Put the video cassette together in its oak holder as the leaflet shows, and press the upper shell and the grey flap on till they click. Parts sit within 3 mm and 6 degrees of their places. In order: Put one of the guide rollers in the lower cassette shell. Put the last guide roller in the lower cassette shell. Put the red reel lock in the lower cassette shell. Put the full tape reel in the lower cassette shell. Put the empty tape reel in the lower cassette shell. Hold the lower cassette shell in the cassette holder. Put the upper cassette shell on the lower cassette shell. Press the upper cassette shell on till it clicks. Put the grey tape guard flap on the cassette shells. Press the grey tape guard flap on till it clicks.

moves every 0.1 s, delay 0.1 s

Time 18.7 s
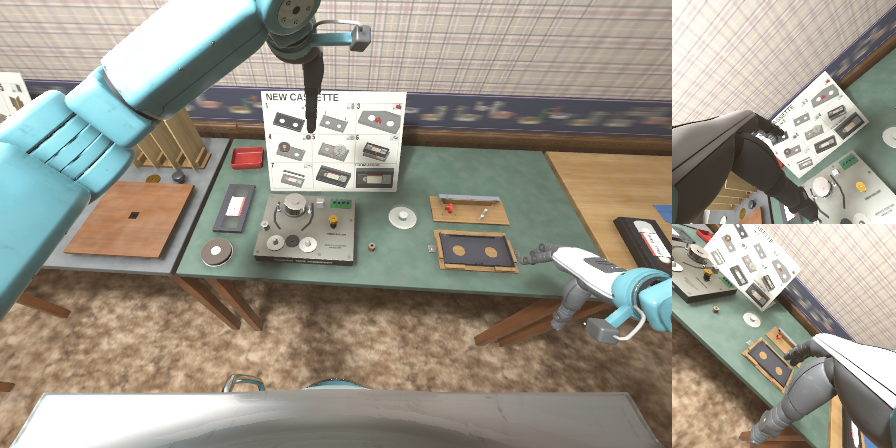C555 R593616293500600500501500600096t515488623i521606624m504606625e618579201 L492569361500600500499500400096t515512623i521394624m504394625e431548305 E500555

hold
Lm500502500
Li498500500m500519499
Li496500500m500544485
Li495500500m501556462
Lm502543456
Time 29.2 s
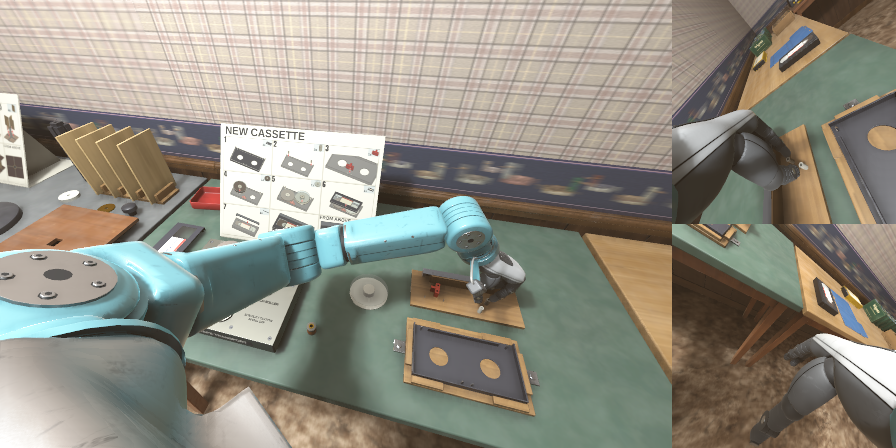C541 R600628197491599491570513570096t515488623i521606624m504606625e555583120 L579620327500600501400500493008t515469624i515437625m506456574e484584324 E544541

L501513498499499501500
L501517498
L501514499
L500511500
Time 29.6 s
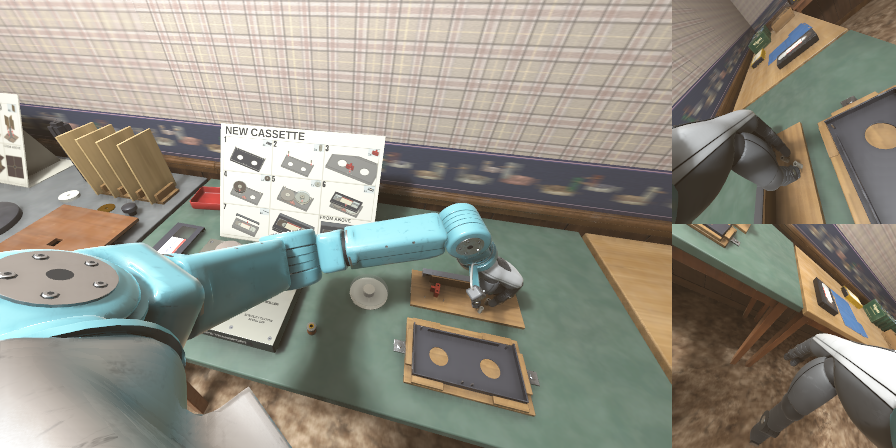C541 R600628197491599491570513570096t515488623i521606624m504606625e555583120 L579624326500600500400500492009t515470624i515436625m506456574e484586323 E544541

L500508500
hold
L500501500
Lt500497500i500502500
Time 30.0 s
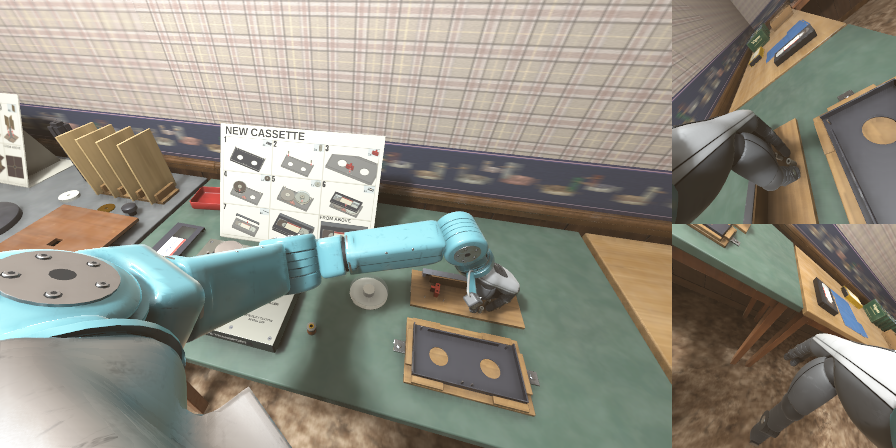C541 R600628197491599491570513570096t515488623i521606624m504606625e555583120 L579628326499600500400499492009t515470624i515436625m506456574e484587322 E544541

Lt500495500i500504500
Lt500495500i500504500
Lt500495500i500505500
Lt500498500i500503500
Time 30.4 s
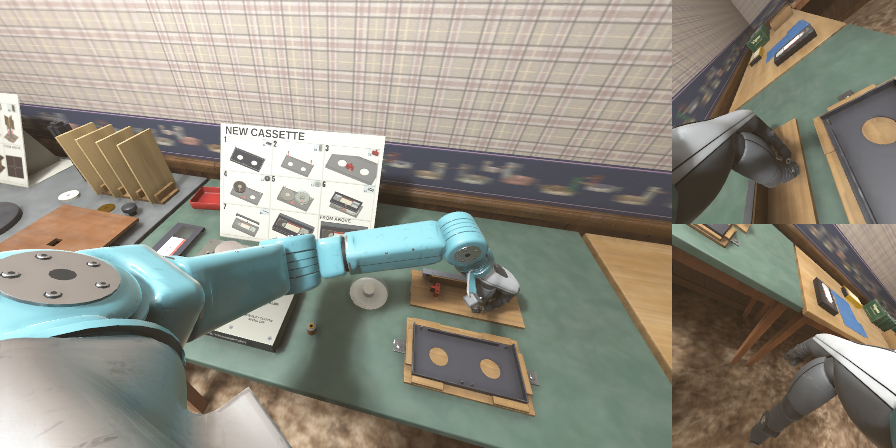C541 R600628197491599491570513570096t515488623i521606624m504606625e555583120 L579628326500600500400500492003t515466624i515439625m506456574e484587322 E544541

Lm500500499
Lt500499500i500502500m500500499
hold
Lt500498499m500500499
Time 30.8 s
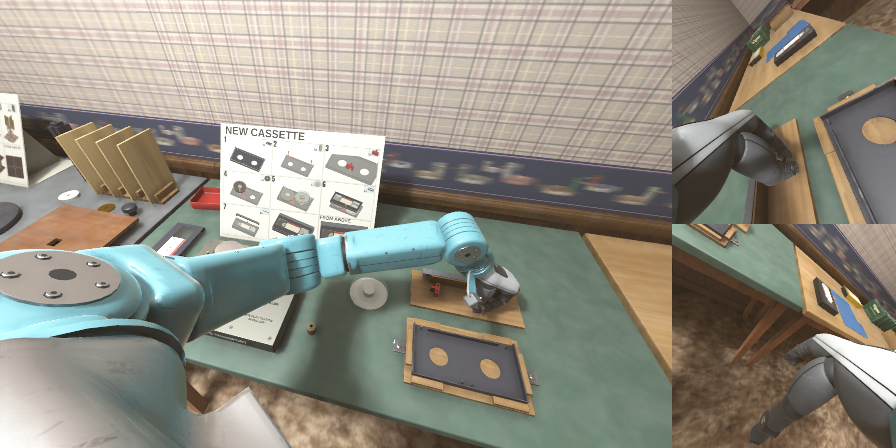C541 R600628197491599491570513570096t515488623i521606624m504606625e555583120 L579628326500600500400500492000t515464624i516442626m506456574e484587322 E544541

Lt500498499i500502499m500500498
hold
L500498500
L500494500
